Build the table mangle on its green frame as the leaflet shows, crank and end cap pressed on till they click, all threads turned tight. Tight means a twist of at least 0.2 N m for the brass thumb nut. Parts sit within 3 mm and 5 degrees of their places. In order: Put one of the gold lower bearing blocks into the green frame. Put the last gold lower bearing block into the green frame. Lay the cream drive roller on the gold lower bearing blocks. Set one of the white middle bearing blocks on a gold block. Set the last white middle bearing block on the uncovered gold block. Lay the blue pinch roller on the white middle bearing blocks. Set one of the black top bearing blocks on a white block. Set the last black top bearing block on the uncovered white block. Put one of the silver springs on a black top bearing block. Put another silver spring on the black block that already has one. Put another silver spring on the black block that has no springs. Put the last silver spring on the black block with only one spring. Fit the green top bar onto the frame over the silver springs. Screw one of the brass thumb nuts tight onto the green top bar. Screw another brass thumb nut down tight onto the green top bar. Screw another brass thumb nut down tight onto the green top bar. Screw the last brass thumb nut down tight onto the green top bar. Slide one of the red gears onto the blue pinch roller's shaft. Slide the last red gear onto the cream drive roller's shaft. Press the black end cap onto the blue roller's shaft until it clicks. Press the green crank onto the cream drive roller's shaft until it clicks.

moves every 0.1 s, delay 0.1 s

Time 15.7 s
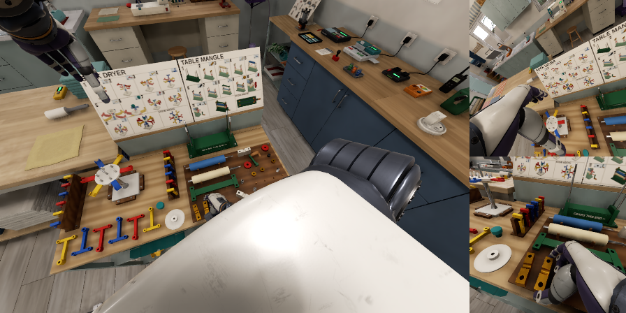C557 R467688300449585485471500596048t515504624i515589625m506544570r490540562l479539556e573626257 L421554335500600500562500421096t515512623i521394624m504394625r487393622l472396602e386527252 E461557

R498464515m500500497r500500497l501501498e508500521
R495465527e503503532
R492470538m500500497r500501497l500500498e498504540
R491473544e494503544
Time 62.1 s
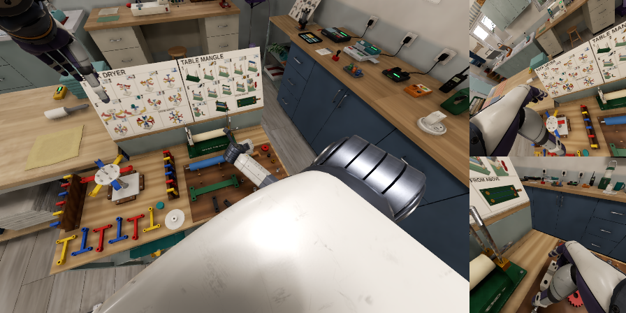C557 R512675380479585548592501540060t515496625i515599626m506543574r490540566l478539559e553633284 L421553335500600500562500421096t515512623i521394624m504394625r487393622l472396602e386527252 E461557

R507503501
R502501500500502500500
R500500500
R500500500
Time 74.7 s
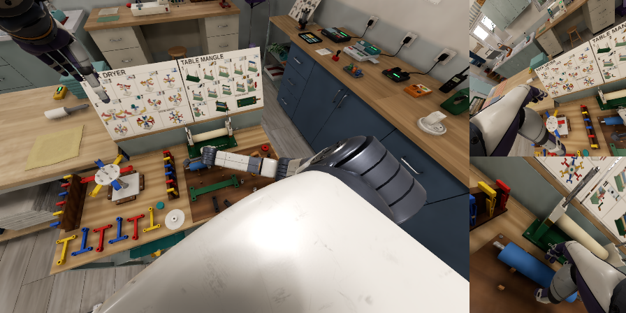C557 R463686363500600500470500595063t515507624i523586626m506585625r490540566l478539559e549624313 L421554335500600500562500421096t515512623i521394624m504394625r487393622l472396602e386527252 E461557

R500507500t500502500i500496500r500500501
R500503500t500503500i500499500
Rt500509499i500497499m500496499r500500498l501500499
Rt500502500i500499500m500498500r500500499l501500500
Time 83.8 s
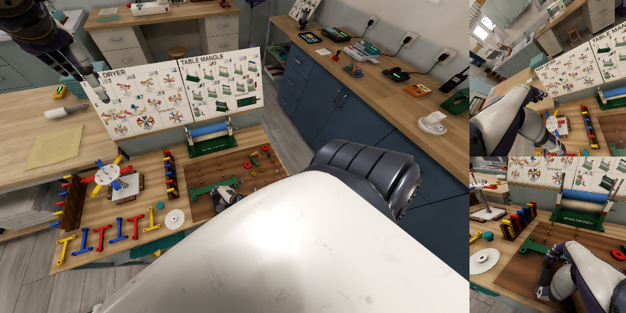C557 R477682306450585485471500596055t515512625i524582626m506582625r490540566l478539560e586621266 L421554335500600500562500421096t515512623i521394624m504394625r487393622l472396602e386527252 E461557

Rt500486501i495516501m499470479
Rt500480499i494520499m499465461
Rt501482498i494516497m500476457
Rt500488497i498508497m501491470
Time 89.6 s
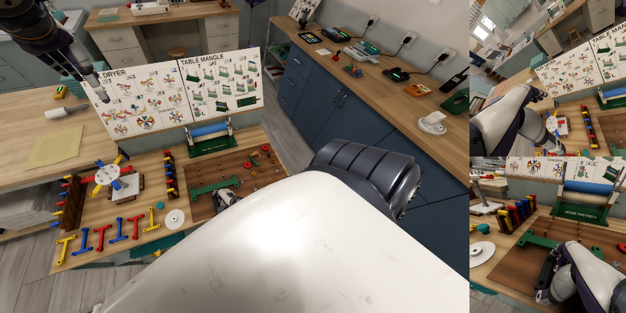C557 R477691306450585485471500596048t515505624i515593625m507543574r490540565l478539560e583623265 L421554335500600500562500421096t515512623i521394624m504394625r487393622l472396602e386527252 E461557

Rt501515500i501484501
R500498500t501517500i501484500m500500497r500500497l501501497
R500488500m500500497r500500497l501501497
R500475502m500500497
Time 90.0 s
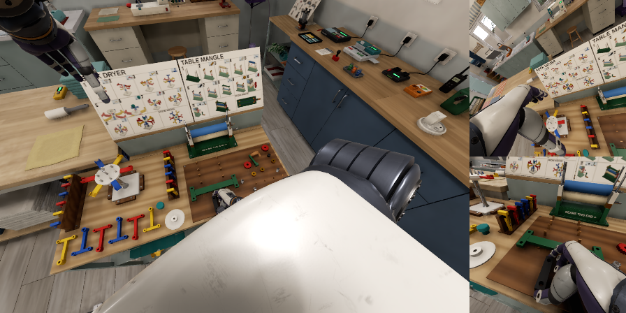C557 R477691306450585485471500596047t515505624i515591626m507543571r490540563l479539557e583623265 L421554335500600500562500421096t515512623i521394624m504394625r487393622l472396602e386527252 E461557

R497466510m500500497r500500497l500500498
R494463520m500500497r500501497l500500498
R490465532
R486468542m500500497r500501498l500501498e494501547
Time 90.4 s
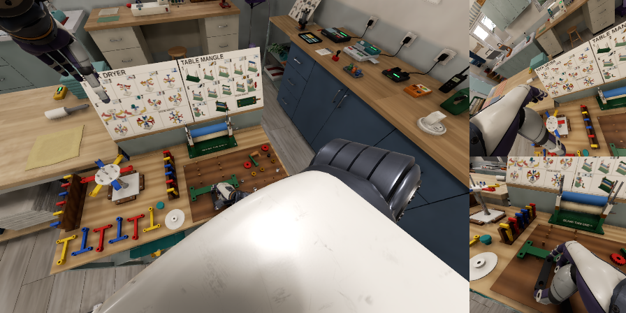C557 R475677312450585485471500596047t515505624i515591625m507544567r490541559l479540553e585621275 L421553336500600500562500421096t515512623i521394624m504394625r487393622l472396602e386527253 E461557

R484470547e490500551
R485472547e488498548
R485470548m500501498r499501499l500501499
R486470547
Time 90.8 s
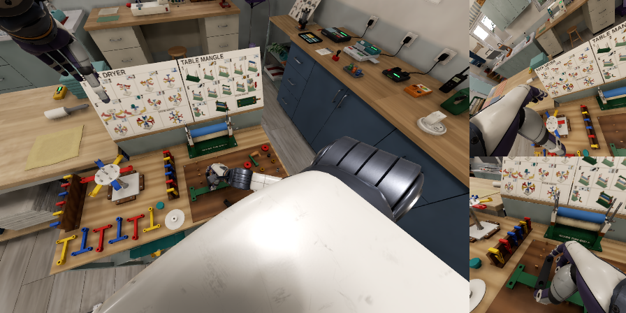C557 R470665328450585484471500596047t515505624i515591625m507544564r490541557l479541552e582621290 L421553335500600500562500421096t515512623i521394624m504394625r487393622l472396602e386527252 E461557

R485470547
R485471547r500501499
R485471547e482488539
R486471547
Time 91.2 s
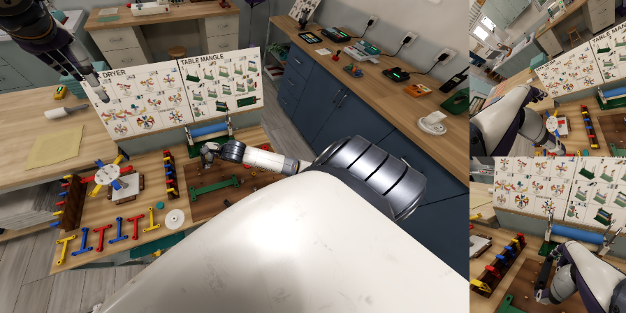C557 R464653348450585484471500596047t515505624i515591625m507545563r490542556l478542551e575618307 L421553335500600500562500421096t515512623i521394624m504394625r487393622l472396602e386527253 E461557

R485471547
R485470547
R484471546
R481474546
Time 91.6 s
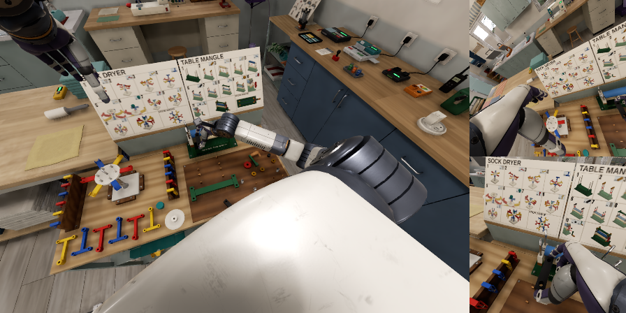C557 R458641368450585484471500596047t515505624i515591625m507545563r490542556l478542551e567613322 L421553335500600500562500421096t515512623i521394624m504394625r487393622l472396602e386527252 E461557

R472484541500499500500
R464492536
R465500526501500500500
R473505514
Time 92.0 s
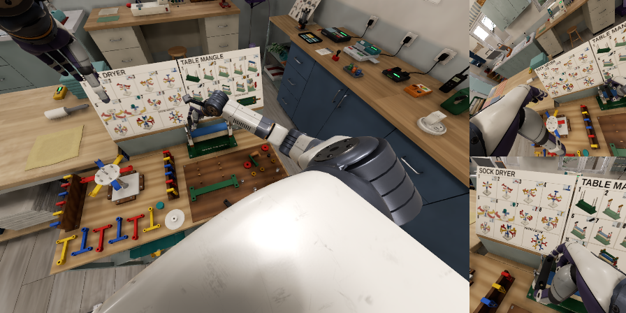C557 R445633388450585483469501595047t515505624i515591625m507545563r490542556l478542551e547608333 L421553335500600500562500421096t515512623i521394624m504394625r487393622l472396602e386527252 E461557

R486505505
R496501501
hold
hold
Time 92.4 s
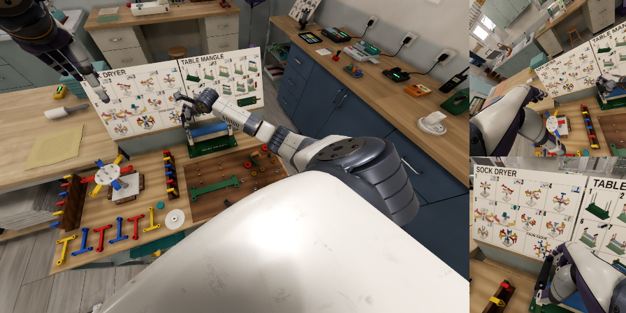C557 R440634390450585484470500595047t515505624i515591625m507545563r490542556l478542551e543608334 L421553336500600500562500421096t515512623i521394624m504394625r487393622l472396602e386527252 E461557

R500504500
R500507499500501500500
R500508499
R500506499
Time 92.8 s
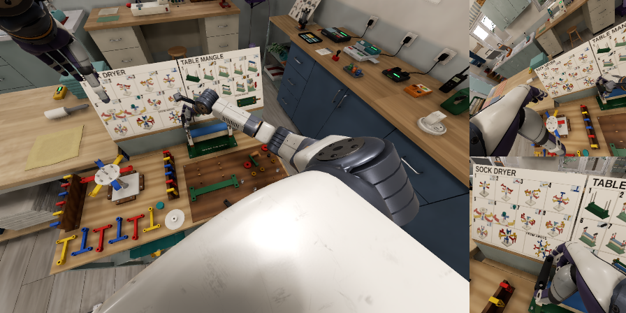C557 R440636390450585485471500596047t515505624i515591625m507545563r490542556l478542551e543609333 L421553335500600500562500421096t515512623i521394624m504394625r487393622l472396602e386527252 E461557

R501504500
R500503500
hold
hold
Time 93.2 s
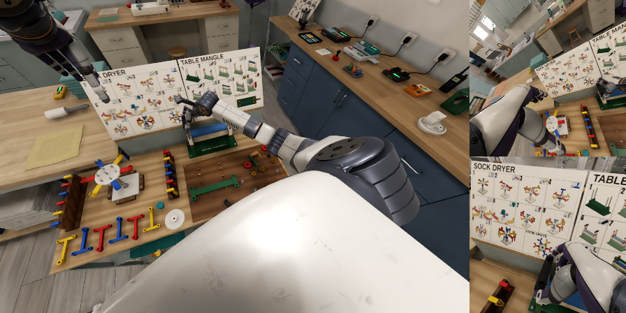C557 R440638390450585485471500596047t515505624i515591625m507545563r490542556l478542551e543609333 L421553335500600500562500421096t515512623i521394624m504394625r487393622l472396602e386527253 E461557

R500517500
R500534500e500506494
R500544500
R500542501
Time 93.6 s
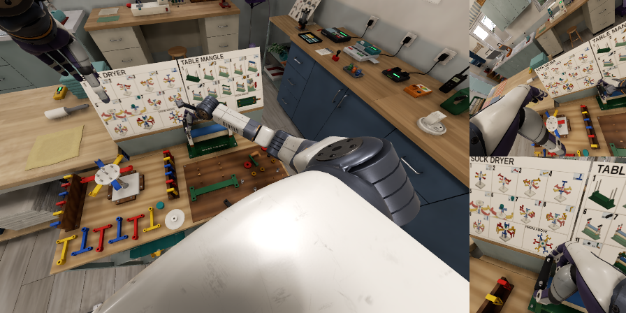C557 R440644390450585484471500596048t515505624i515591625m507545563r490542556l478542551e543611331 L421553336500600500562500421096t515512623i521394624m504394625r487393622l472396602e386527253 E461557

R501529500
R500513500
hold
hold
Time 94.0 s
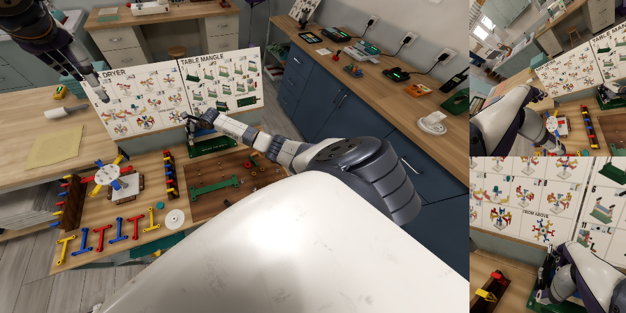C557 R440657390450585484471500596048t515505624i515590625m507545563r490542556l478542551e541613329 L421553335500600500562500421096t515512623i521394624m504394625r487393622l472396602e386527252 E461557

hold
R500500500
Rt500512500i501488501
Rt500504500i500496500
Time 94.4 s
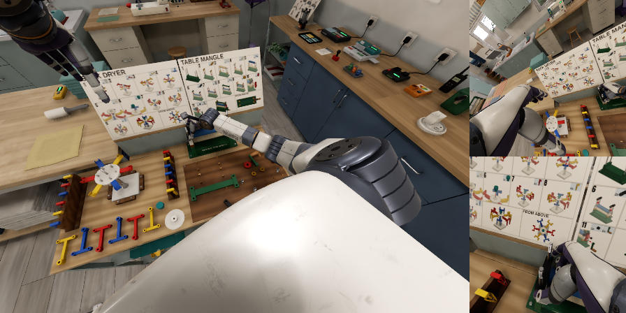C557 R440657390450585485471500596048t515505624i515591625m507545563r490542556l478542551e541613328 L421553335500600500562500421096t515512623i521394624m504394625r487393622l472396602e386527252 E461557

Rt500499500i500501500
Rt500497500i500503500
Rt500495500i500505500
Rt500491500i500508500m500499505r500500503l500499501
Rt500493500i500504500m500498507r500499504l501498505
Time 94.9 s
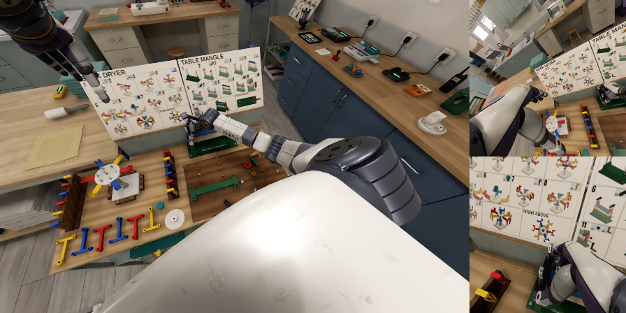C557 R440657390450585485471500596057t515499624i515597625m507544564r490542556l478541551e541613328 L421553335500600500562500421096t515512623i521394624m504394625r487393622l472396602e386527252 E461557

Rt500496500m500498508r500498507l500499504
R502499500m500500506r500499504l500499503
R509491501m500501504r500500504l500500502
R518482500m500501503r500500502
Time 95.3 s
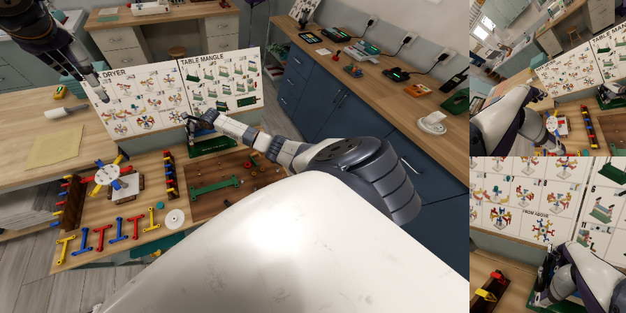C557 R441655390450585485471500596061t515495624i515598625m507543572r490541562l478540556e543613329 L421553335500600500562500421096t515512623i521394624m504394625r487393622l472396602e386527252 E461557

R527478492500498500500r500500502l500500502
R532481481499497500500r500500502
R531492468499495501500r500500502l500500502
R527504458500493500500
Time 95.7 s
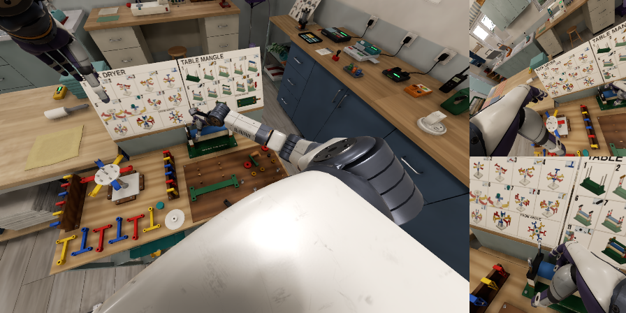C557 R453648383450585483467500594061t515495624i515598625m507543574r490541565l478540558e558612327 L421553335500600500562500421096t515512623i521394624m504394625r487393622l472396602e385527252 E461557

R525514454500492500500r500499501l501500501e540499484
R524518454499493500500e538497483
R524520455499493500500l501499501
R524521455499492500500
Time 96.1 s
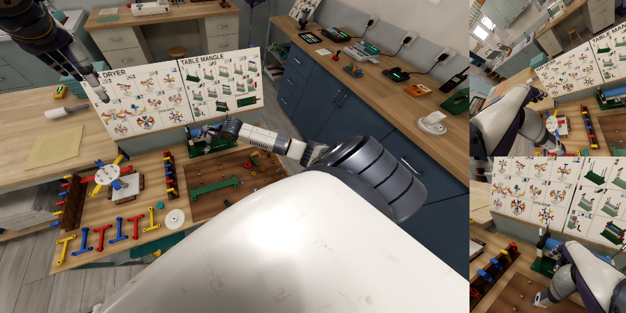C557 R464655363452585478458500591061t515495624i515598625m507543574r490540566l479540559e574612319 L421554335500600500562500421096t515512623i521394624m504394625r487393622l472396602e386527252 E461557

R524521455500492500500
R524520455500493500500
R524520456499493500500
R524521455499492500500
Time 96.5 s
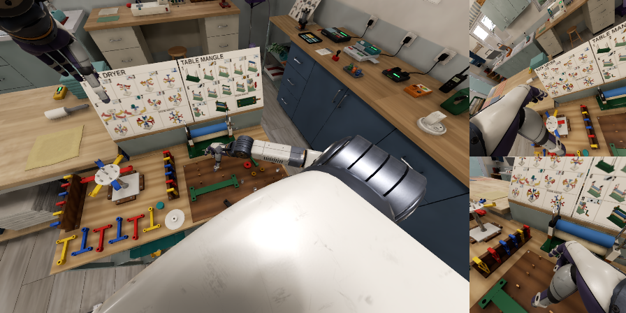C557 R472663346454585473450500586061t515495624i515598625m507543574r490540566l479539560e583611312 L421554335500600500561500421096t515512623i521394624m504394625r487393622l472396602e386527252 E461557

R524521455500492500500
R524521455500493500500
R524520456499493500500
R524521455499493500500
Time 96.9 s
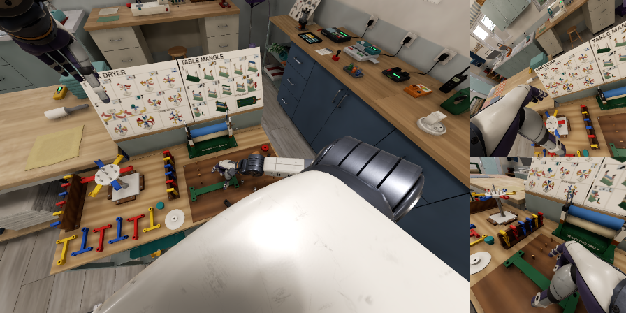C557 R484672324458585468440500580061t515495624i515598625m507543574r490540566l479539560e596607301 L421554335500600500561500421096t515512623i521394624m504394625r487393622l472396602e386527252 E461557

R523521456500493500500
R522519458500493500500
R518515465500494500500
R513512475500496500500
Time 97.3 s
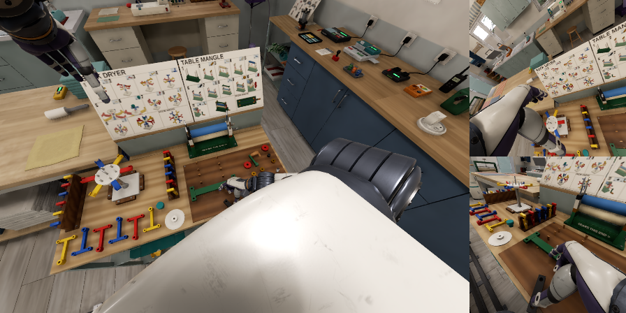C557 R492680308461585464433500574061t515495624i515598625m507543574r490540566l479539560e600605295 L421554336500600500562500421096t515512623i521394624m504394625r487393622l472396602e386527252 E461557

R507507487
hold
hold
hold
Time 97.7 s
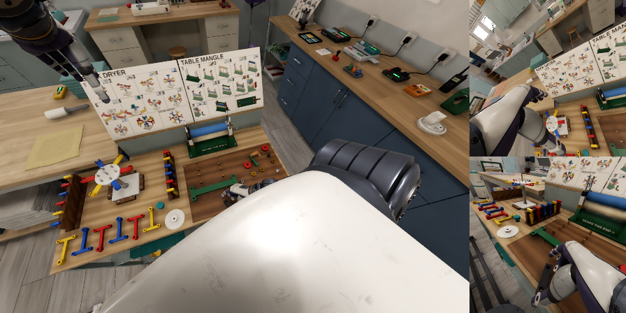C557 R495682304462585464431500572061t515495624i515598625m507543574r490540566l479539560e602604291 L421554335500600500562500421096t515512623i521394624m504394625r487393622l472396602e386527253 E461557

hold
R500510501
R500519501
R500522500
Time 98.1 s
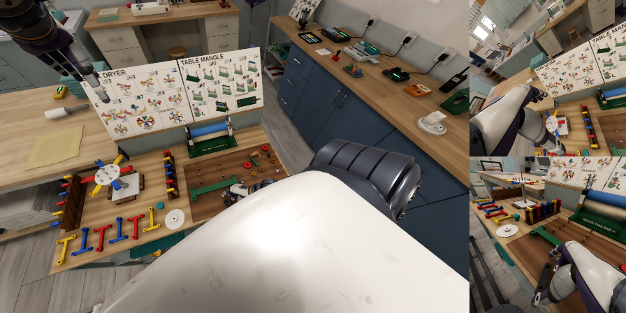C557 R495685304462585464431500572061t515495624i515598625m507543574r490540566l479539560e602605291 L421554336500600500562500421096t515512623i521394624m504394625r487393622l472396602e386527253 E461557

R500519501
R500512500
hold
hold
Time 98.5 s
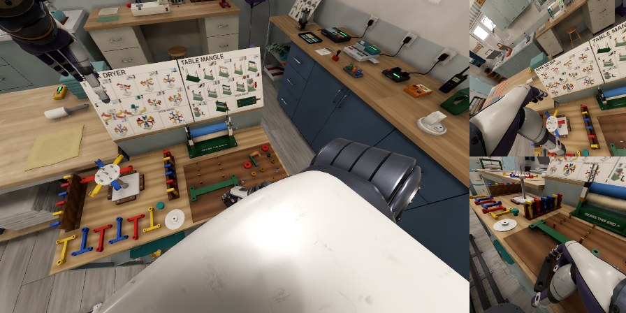C557 R495691304462585464431500572061t515495624i515598625m507543574r490540566l479539560e599608291 L421554335500600500562500421096t515512623i521394624m504394625r487393622l472396602e386527252 E461557

hold
Rt500505500i500495500
hold
Ri500495500
Rt500504500i500495500
Rt500505500i500495500
Ri500495500
Rt500501500i500499500
Rt500506501i500493501m500500499r500500499l500500499
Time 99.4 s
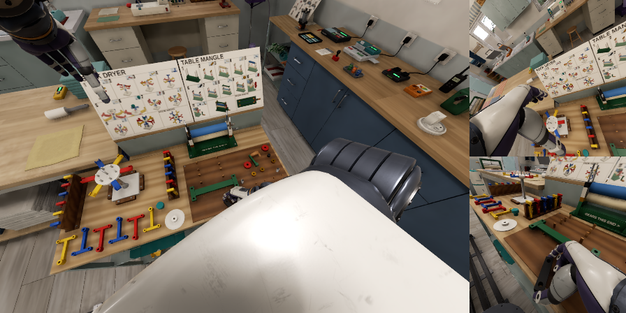C557 R494691304462585464431500572050t515502624i515590625m507543574r490540566l479539560e599608291 L421554335500600500562500421096t515512623i521394624m504394625r487393622l472396602e386527252 E461557

Rt500512501i500488501m500500497r500500497l500500497
Rt501515500i501485500l501500497
R500493500t501515500m500500497r500500497
R500481501m500500497r500500497l501501497
R500470506500501500500m500500497r500500497
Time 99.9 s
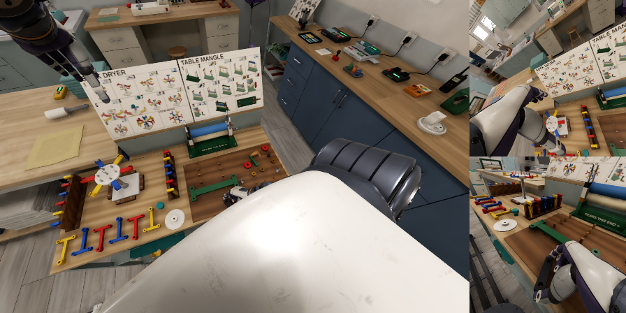C557 R494690304462585464431500572048t515503625i515589626m507543571r490540563l479539557e599607291 L421554335500600500562500421096t515512623i521394624m504394625r487393622l472396602e386527252 E461557

R500464514500502500500m500500497r500500497
R500462526500503500500m500500497r500500497l500500498
R500465537500504500500e506478529
R500468546500505500500t500515500m500500497r500501497l500500498
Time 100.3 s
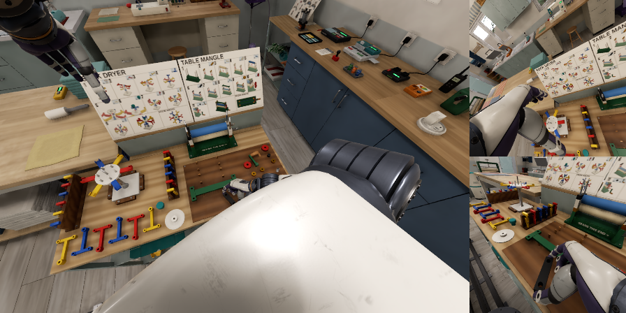C557 R495674312461585465434500575048t515503625i515589626m507544567r490540560l479540554e604599298 L421553336500600500562500421096t515512623i521394624m504394625r487393622l472396602e386527253 E461557

R500470548500506500500
R500469548500507500500
R500469546500506501500m500501498r499501499l500501499
R500470547500506500500
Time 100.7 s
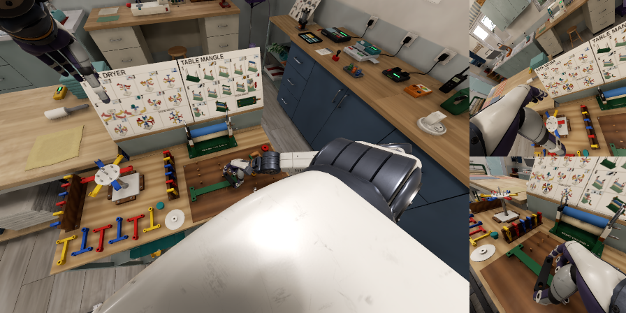C557 R495663329458585468440500580048t515503625i515589626m507544564r490541557l479540552e605592307 L421554335500600500562500421096t515512623i521394624m504394625r487393622l472396602e386527252 E461557

R500470549500506500500
R500469548500506500500m500501499r500502499l500501499
R500469548500506500500
R500470547500506500500
